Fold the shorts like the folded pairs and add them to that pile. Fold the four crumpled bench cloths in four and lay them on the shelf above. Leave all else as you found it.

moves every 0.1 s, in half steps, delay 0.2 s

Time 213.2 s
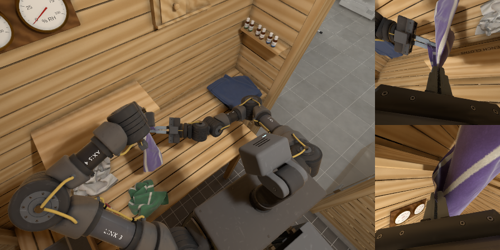C558 R461699372400497502497551414003e582708410 L459669362496586550400500491003e425613278

hold
hold
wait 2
R511490504503498487500e506448521 L498496496503512505500
R522482509505498475500e513398538 L496494493507524510500
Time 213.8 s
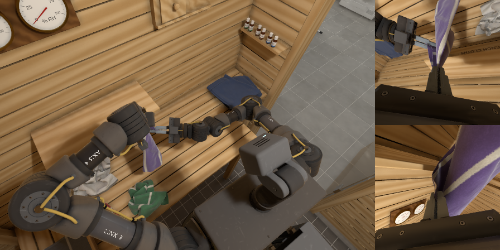C558 R461699372400497502497551414003e582708410 L459669362496586550400500491003e425613278

R529476512509498469500e512364541 L495492489510530511500
R527478509510500466500 L494492487510532511500
R527472509510500466500 L495490489510532511500
R529468512510500466500 L496490491510532511500
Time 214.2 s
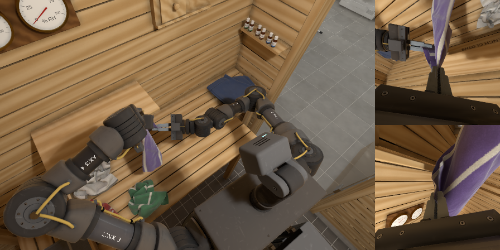C558 R464696373400510501505553416003e584693416 L458668361498584554400495504003e423615275

R530466514507500465500 L496492491510532511500
R530462512507500465500 L496492491510532511500
R529458508507500465500 L496492491510532511500
R525456505509500464500 L496492491510532511500e485516470
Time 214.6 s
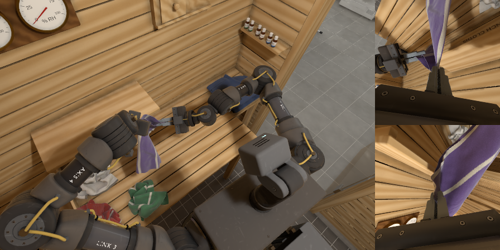C558 R470690375405532502517556419003e584664418 L457666359505581559404487525003e418619269

R523454502509500464500 L495492489510530511500
R520452499507500465500 L496492491510530511500
R519450497508500467500 L496492491510532511500
R516448496508500467500 L496492491510532511500
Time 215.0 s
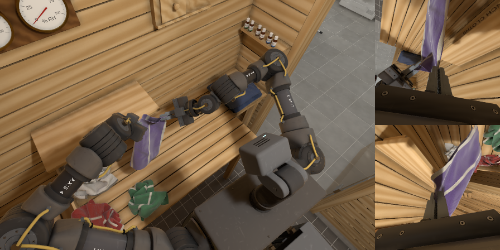C558 R475681377415553504530555422003e583640412 L456664358512577563413478544003e415622263

R514450493508500467500 L495492489510532511500
R510452488508500467500e475420437 L495492489510530511500
R506454486508500467500 L495492489510530511500
R503452487509500469500 L496490491510530511500
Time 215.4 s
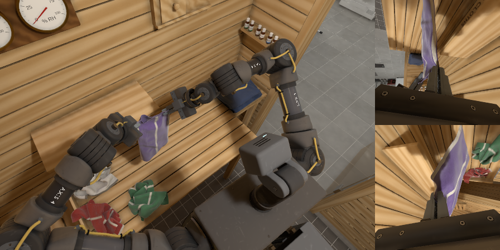C558 R478671376429570507542550425003e580622402 L455663356520574564426468560003e412627258

R503444492512500479500 L496486496511526513500
R499436498515500490500 L496480500514518515500
R498426505517500503500 L496466506519508515500
R496418511519500511500 L495450512521502516500e508486485
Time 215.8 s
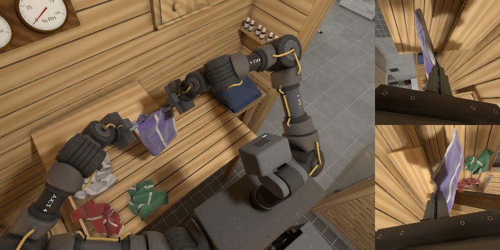C558 R479662374445582512552545428003e574609389 L454661354527571565442458570003e410630255

R494412514521500516500 L490434516521500516500e513476489
R490414516522500518500 L488424517520500517500
R487420518521500516500 L485420519519500515500
R484428521519500515500e512476471 L484418521518500513500
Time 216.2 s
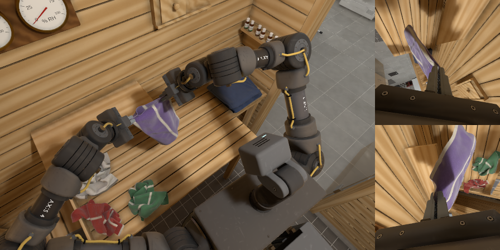C558 R478646375441578522550556434003e576601381 L452652356523565573450443566003e412628252

R482434522517500512500 L483416524518500513500
R483438524515500512500 L484416521515498512500
R483442524515500512500 L486416521514498511500
R485448523513500512500 L486422521513500509495e521470505
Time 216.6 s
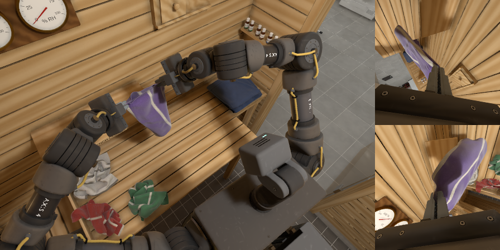C558 R475631379434568531544569442003e578596376 L449636360517557580457431558003e414623253

R489466514508500507500 L492448515510500506500
hold
hold
hold
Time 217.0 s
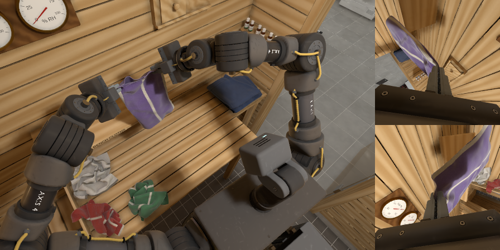C558 R472622383430561537539576448003e578595373 L446621364513551585461424552002e418617254

hold
hold
R503500501
hold
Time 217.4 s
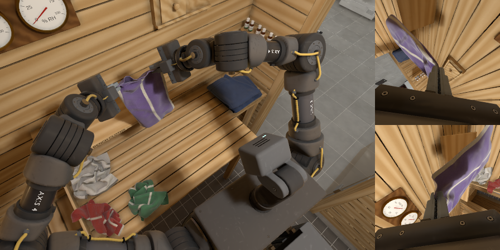C558 R472621383429560537539576448003e578595373 L446621364513550585461423551002e418617254

hold
hold
hold
hold
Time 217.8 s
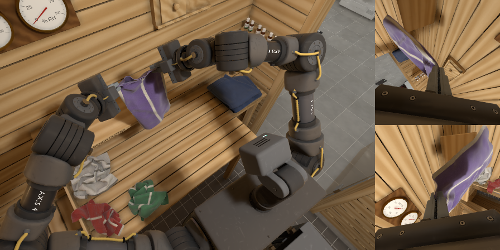C558 R472621383429561537539576448003e579595373 L446621364513551585461424551002e418617254

hold
hold
hold
hold
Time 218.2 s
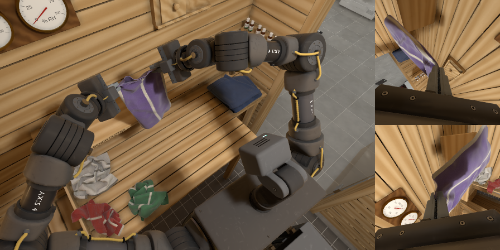C558 R472621383429561537539576448003e579595373 L446621364513551585461424551002e418617254

hold
hold
hold
hold
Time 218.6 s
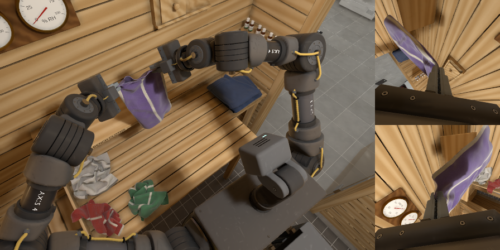C558 R472621383429561537539576448003e579595373 L446621364513551585461424551002e418617254

R496514502501506493500 L498510501497500499500
R494526505502512486500 L495520503494500496500
R489536505504516480500 L491528504493500495500
R489536505504516480500 L491528504492500493500
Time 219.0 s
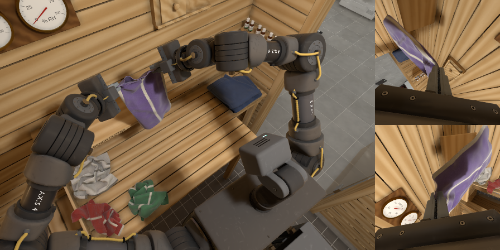C558 R472622384431561537539576448003e578595372 L446622364513551585461424552002e418617254

R490536503502516481500e455494451 L493528504492500493500
R494534505502516481500e459494445 L496528504492500493500
R495534507503516483500e454498445 L496526504493500495500
R494534505503516483500e450504445 L496526504491500496500
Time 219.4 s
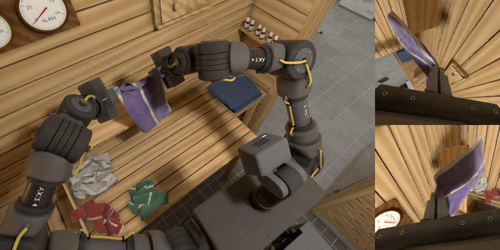C558 R470629385444569545543571445003e568594364 L445627365515555582458429556002e417619256

R494534505502516481500e449508443 L494528505490500494500
R493532504502516481500e449514447 L494526505492500493500
R495520503e463512467 L495516503
R498508501
